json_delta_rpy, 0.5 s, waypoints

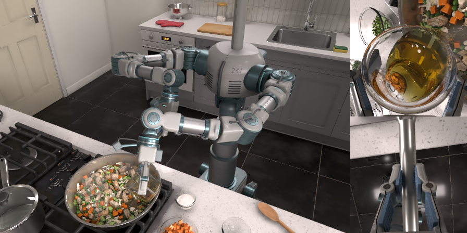R 457 -69 138, 42 4 -91, 8 -100 -1, 16. L 734 78 157, 59 25 -77, -52 -62 -59, 79. Base. Camera 1114 509 820, -65 -50 -57, -61 79 -1

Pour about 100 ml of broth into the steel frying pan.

{"right": {"position": {"x": -0.2, "y": 0.1, "z": 0.6}, "rotation": {"roll": -0.5, "pitch": -0.2, "yaw": -0.3}, "grip": 0.00}, "left": {"position": {"x": -0.6, "y": -0.6, "z": 1.0}, "rotation": {"roll": 4.4, "pitch": 1.5, "yaw": 0.1}, "grip": 0.72}, "base": {"forward": 0.0, "left": 0.2, "turn_left": 0.0}}
